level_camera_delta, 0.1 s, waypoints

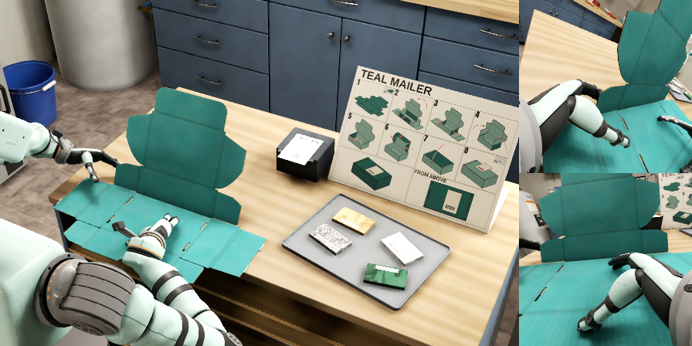R -289 1166 1267, -50 61 61, 74 -7 67, 81, tips 13 -19 99, 18 98 99, 3 99 100. L -405 1128 1436, 67 36 -65, -58 -31 -76, 80, tips 13 7 104, 17 -86 105, 4 -85 105. Base. Camera 1178, -1 62 79, 100 2 0

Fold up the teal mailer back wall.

R501507499497501502500t500500499i500500500m488491502 L501500500500500500499t500500500i500500500m499501500 B500500500
